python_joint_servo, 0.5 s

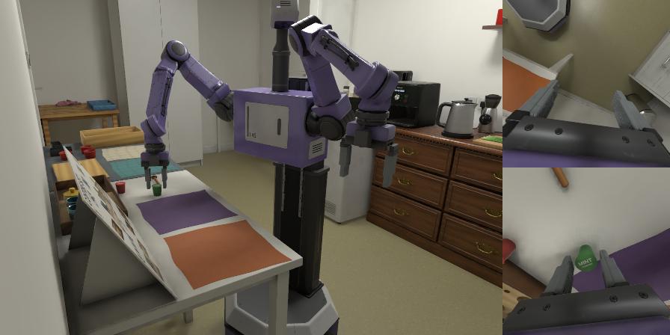R joints 152 34 5 125 -44 -37 -7, 424 -271 40, 9 11 -99, -76 65 0, 46. L joints 157 -14 -55 114 51 -79 -42, 349 477 234, 0 0 -100, 0 100 0, 94. Torso joints 658. Base. Camera 1108 788 503, -72 -63 -31, -66 75 1
right.servo_j([2.660, 0.598, 0.079, 2.188, -0.761, -0.646, -0.117])
right.gripper.move(0.046)
left.servo_j([2.749, -0.247, -0.955, 1.991, 0.892, -1.371, -0.724])
left.gripper.move(0.094)
torso.move(0.658)
base.move(0.000, 0.000, 0.000)

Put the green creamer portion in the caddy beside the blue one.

right.servo_j([2.659, 0.598, 0.080, 2.187, -0.760, -0.647, -0.117])
right.gripper.move(0.040)
